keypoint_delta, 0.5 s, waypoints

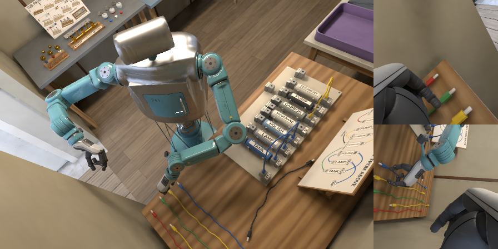R -544 803 265, -6 71 -70, 100 0 -8, 18, tips 15 24 124, 16 70 125, 6 44 74. L -307 1069 228, 0 100 0, 70 0 71, 18, tips 15 -24 124, 15 -70 125, 6 -43 74. Base. Camera 1147, -18 87 47, 98 20 0

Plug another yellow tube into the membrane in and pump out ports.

R500500500504500500495500500t500500500i500500500m500500500 L489564489503499503497499497t500501500i500500500m500500500 B500500500
